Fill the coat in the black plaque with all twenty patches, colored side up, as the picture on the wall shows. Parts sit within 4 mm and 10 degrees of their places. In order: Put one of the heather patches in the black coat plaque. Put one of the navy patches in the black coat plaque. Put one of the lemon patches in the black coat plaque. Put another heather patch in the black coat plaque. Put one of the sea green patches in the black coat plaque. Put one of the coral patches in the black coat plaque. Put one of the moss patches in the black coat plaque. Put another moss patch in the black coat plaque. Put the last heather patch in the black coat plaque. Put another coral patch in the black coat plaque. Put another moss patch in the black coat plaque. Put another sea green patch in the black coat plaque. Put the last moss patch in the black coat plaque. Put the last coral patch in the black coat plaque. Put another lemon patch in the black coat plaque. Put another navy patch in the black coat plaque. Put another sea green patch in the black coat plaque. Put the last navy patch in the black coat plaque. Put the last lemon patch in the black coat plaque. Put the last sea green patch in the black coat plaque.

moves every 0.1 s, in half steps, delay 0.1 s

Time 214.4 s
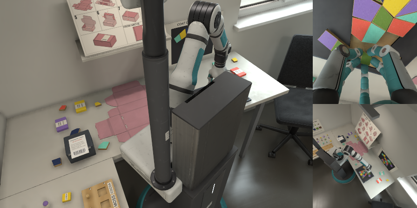C543 R577711510499600500401499512025t500480646i520494646m512517647r487517646l483494646e538580445

R498514499
R498510499i496501498m497495498l502501499
R498504499t500501500i499500500m499498500r501499500l501501500
Rt500499500i501500500m500501500r500501500l499500500
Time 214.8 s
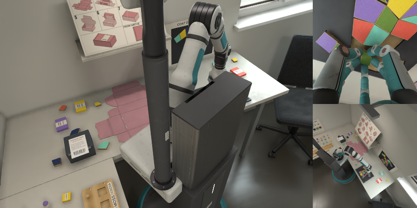C543 R577714510500600500401500512026t500480647i520493647m513517647r487517646l483494646e539581447

Rm500501500r499501500
Rt500499500l499500500
Rt500499500i501499500m501501500r499501500l499500500
Rt500496500i503499500m502503500r498503500l497499500
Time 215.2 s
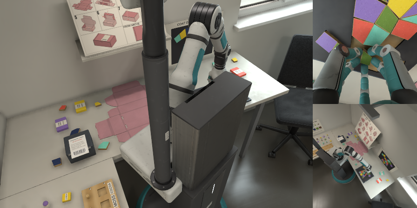C543 R577714510500600500401500512029t500478647i522493647m513518648r486518647l482494646e538581447

Rt500495500i504498500m503505499r498504500l493498500
Rm502503499
Ri502499500r500501500
hold
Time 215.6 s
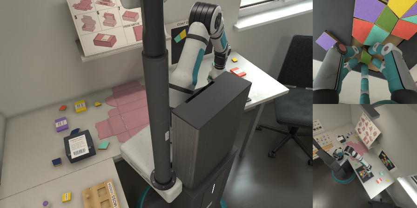C543 R577714510500600500401500512037t500474647i525492647m515522647r484522647l476492646e538581447

hold
Rl499500500
hold
R497498497
R495498496
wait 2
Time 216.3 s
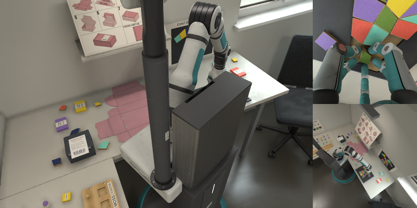C543 R577714510500600500401500512037t500473647i526492647m515522647r484521647l475492646e538581446

hold
R498498499499500491500
R498494499497500478500
R498490499496500467500
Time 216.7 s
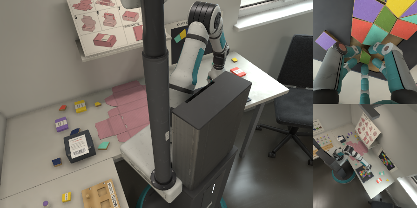C543 R577713510507600499401507512037t500473647i526492647m515522647r484521647l475492646e536580447

R498492499495500463500
R502494501497500470500
R506496500
R511498499
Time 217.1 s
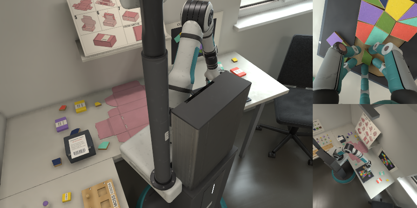C543 R578712510527596497404527511037t500473647i526492647m515522647r484521647l475492646e531579447

R511498497
R511498497
R511498497
R511500497
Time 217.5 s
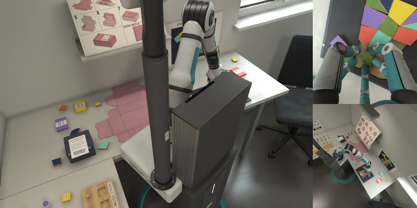C543 R581712510527596497404527511037t500473647i526492647m516522647r484521647l475492646e533579447

R511498497
R511498499
R511498499
R511498497
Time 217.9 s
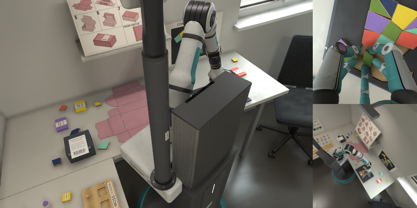C543 R583712510527596497404527512037t500473647i526492647m516522647r484521647l475492646e534580447

R511498497
R509498499
R509500499
R509500497
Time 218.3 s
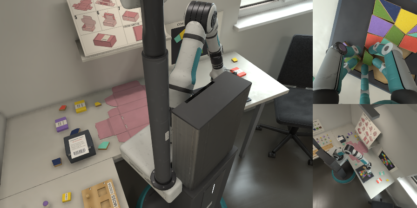C543 R585712510527596497404527512037t500473647i526492647m516522647r484521647l475492646e535580447

R508498494
R506498496
R501498498
R496498499
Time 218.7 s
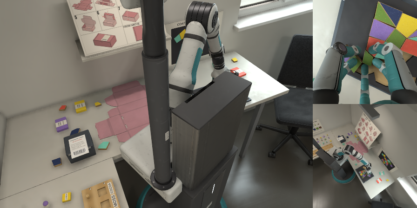C543 R587712509527596497404527512037t500473647i526492647m516522647r484521647l475492646e536581447

R492498499
hold
R496498499
R498498499
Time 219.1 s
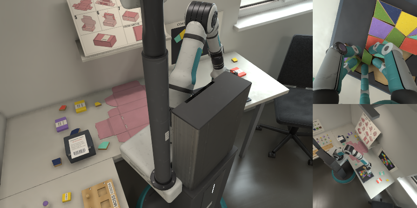C543 R586712510527596497404527512037t500473647i526492647m516522647r484521647l475492646e535580447

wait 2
R499490497
R499480497t500499500i501500500m501501500r499501500l499500500
R489478494t500496500i503499500m502503500r498503500l497499500
R477482493500502500500
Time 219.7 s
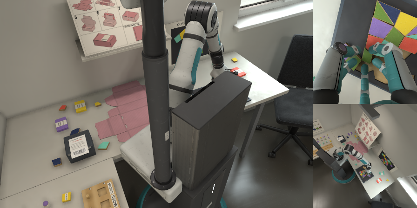C543 R586710509527596497404527512038t500473647i526492647m516522647r484522647l474492646e534579446

R452490485
R430496475501504503500
R406498465503506503500
R390498458503508503500
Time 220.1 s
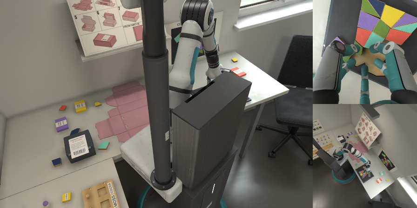C543 R574708506526597497404526514044t500470647i528491647m517524647r482524647l472491647e527574441

R378498454503508505500
R376498453501508504500
R376498455501506504500
R376500455502506507500
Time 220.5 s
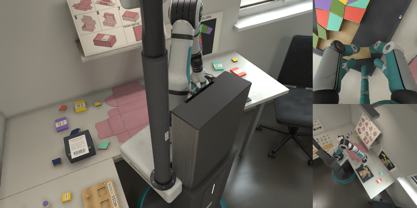C543 R548708496524597497405524520044t500470647i528491647m518524647r482524647l472491647e517569433

R377500458502508507500
R377500458502508507500
R374500459501508504500
R374500459501508504500
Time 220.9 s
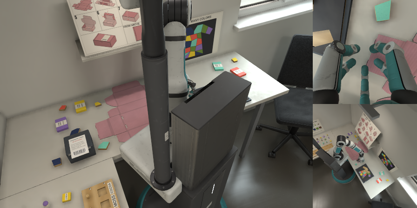C543 R521708487521598498405520525044t500470647i528491647m518524647r482524647l472491647e508566426

R374500459502508507500
R376498460502508507500
R377498458500508506500
R375498457500508506500
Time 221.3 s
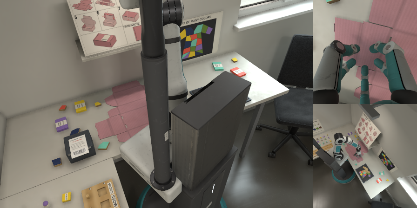C543 R494708478518598498407518531044t500470647i528491647m518524647r482524647l472491647e501565421

R376500455502508507500
R378500454501508509500
R378498456499508508500
R376498455500508506500
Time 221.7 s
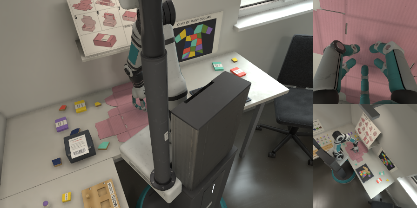C543 R468708468515599499408514537044t500470647i528491647m518524647r482524647l472491647e494565419

R375500457500506506500
R374500461500506506500
R374500467500508506500
R373498471500508506500
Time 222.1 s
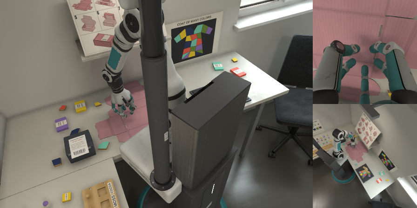C543 R441708459512599499410511541044t500470647i528491647m518524647r482524647l472491647e483568419

R370498479500508506500
R370498487500508506500
R368500499500508506500
R369498510500508506500
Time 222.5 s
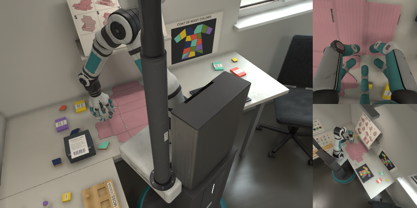C543 R413708455509600499412508547044t500470647i528491647m518524647r482524647l472491647e469575421

R373498522500508506500
R376498533502508507500
R380498545502508507500
R383498555500506506500
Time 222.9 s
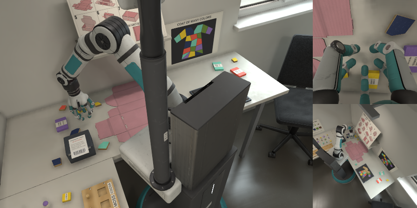C543 R385708460506600500415505552044t500470647i528491647m518524647r482524647l472491647e454587426

R391498563500506506500
R400498568502508507500
R414500565502506507500
R429502557501504504500
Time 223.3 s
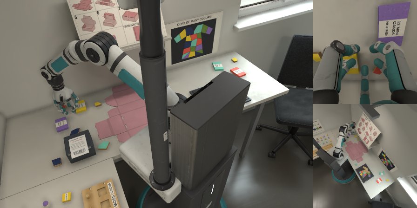C543 R361708473502600500418502557044t500470647i528491647m518524647r482524647l472491647e442604433

R450510543501504504500
R470518528
R487514515501502503500
R496506505
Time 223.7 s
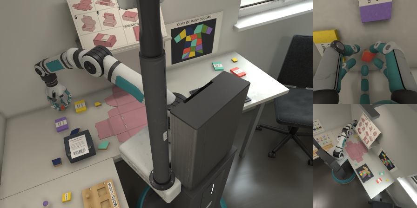C543 R351712481501600500419501558044t500470647i528491647m518524647r482524647l472491647e437617437

hold
hold
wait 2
R504496501
R506496502
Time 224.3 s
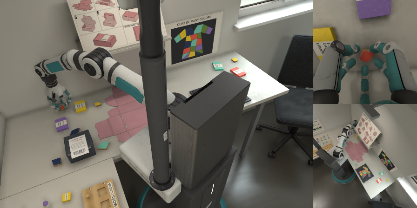C543 R351712482500600500419500559044t500470647i528491647m518524647r482524647l472491647e437617437

hold
hold
hold
R501504504
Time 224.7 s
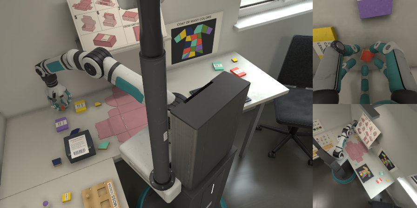C543 R351712482500600500419500559044t500470647i528491647m518524647r482524647l472491647e437616437

R499512508
R499518508
R498518506
R499516502
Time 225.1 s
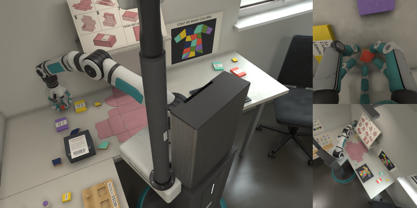C543 R350716484500600500419500559044t500470647i528491647m518524647r482524647l472491647e436620438

R502514501
hold
R502500501
Rt500502500i498501500m499498500r501499500l502500500
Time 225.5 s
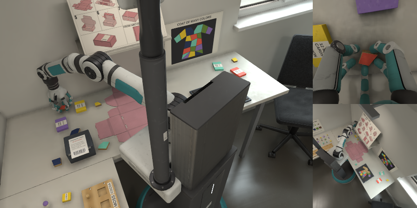C543 R350718484500600500419500559044t500470647i528491647m517524647r482524647l472491647e436622439

Rt500505500i495502500m497496500r503496500l505501500
Rt500505500m497496500
Rt500505500i495502500m497496500r503496500l505502500
Rt500505500i494502500m497496500r503496500l505502500
Rt500505500i499500500m497496500r501500500l505502500
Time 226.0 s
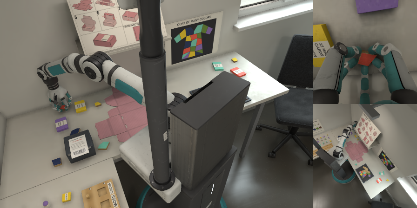C543 R350718484500600500419500559034t500476647i524492647m515520647r485521647l477492647e436622439

R504498499t500505500m500499500l505502500
Rt500503498i493502497m497495497r504495497l504502498
R503496499r505493497l504502497
R503488497i492503497m496494496
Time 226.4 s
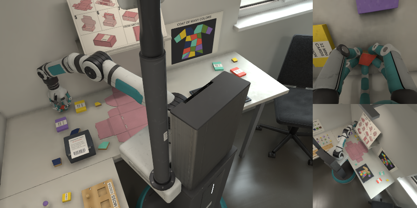C543 R350718484500600500419500559032t500478647i523492647m514520647r485520647l479493647e436621439

R506476496i494503498m496495498r504495498
R510462489i494504497
R514456482
R511468485
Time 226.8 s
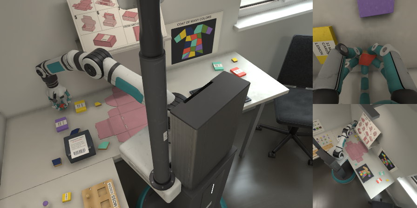C543 R352711481500600500419500559032t500478646i523492647m514520647r485520647l479493646e438615437

hold
hold
hold
R513496494
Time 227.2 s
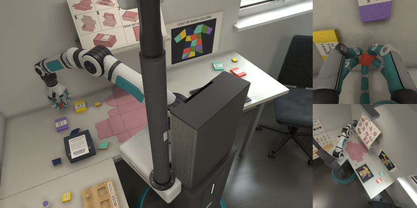C543 R352710481500600500419500559032t500478646i523492647m514520647r485520647l479493646e438614436

R525496483500502500500m497494497l502503499
R545496464500506500500
R564496451500510500500
R584496441500512500500
